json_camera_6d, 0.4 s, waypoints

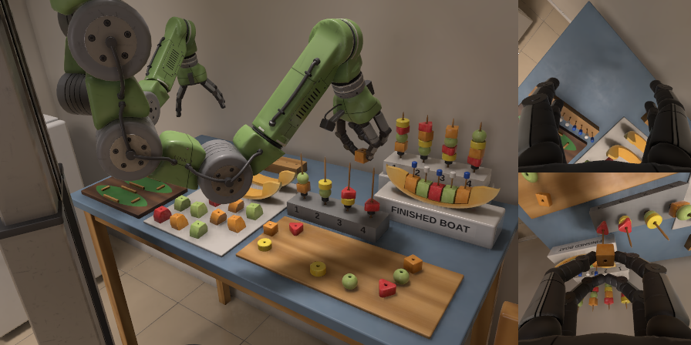R 231 -54 928, 38 70 60, -62 -29 73, 20, tips 19 -16 147, 18 19 146, -18 6 142, -18 -7 142. L -194 -219 1454, 16 80 58, 98 -19 -1, 126, tips 18 74 147, 18 -74 147, -18 -74 147, -18 74 147. Base. Camera 583, -8 -90 -43
{"right": {"position": [0.231, -0.054, 0.928], "rotation": [-0.689, 0.648, -0.325, -0.618, -0.291, 0.730], "gripper": 0.020, "thumb": [0.019, -0.016, 0.147], "index": [0.018, 0.019, 0.146], "middle": [-0.018, 0.006, 0.142], "ring": [-0.018, -0.007, 0.142]}, "left": {"position": [-0.194, -0.219, 1.454], "rotation": [-0.102, -0.576, 0.811, 0.982, -0.191, -0.012], "gripper": 0.126, "thumb": [0.018, 0.074, 0.147], "index": [0.018, -0.074, 0.147], "middle": [-0.018, -0.074, 0.147], "ring": [-0.018, 0.074, 0.147]}, "base": [0.000, 0.000, 0.000]}

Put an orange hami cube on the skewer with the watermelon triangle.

{"right": {"position": [0.253, -0.068, 0.938], "rotation": [-0.571, 0.696, -0.436, -0.751, -0.229, 0.619], "gripper": 0.005, "thumb": [0.019, -0.005, 0.142], "index": [0.018, 0.003, 0.140], "middle": [-0.018, 0.001, 0.140], "ring": [-0.018, -0.002, 0.140]}, "left": {"position": [-0.194, -0.219, 1.455], "rotation": [-0.102, -0.575, 0.811, 0.982, -0.191, -0.012], "gripper": 0.126, "thumb": [0.018, 0.074, 0.147], "index": [0.018, -0.074, 0.147], "middle": [-0.018, -0.074, 0.147], "ring": [-0.018, 0.074, 0.147]}, "base": [0.000, 0.000, 0.000]}
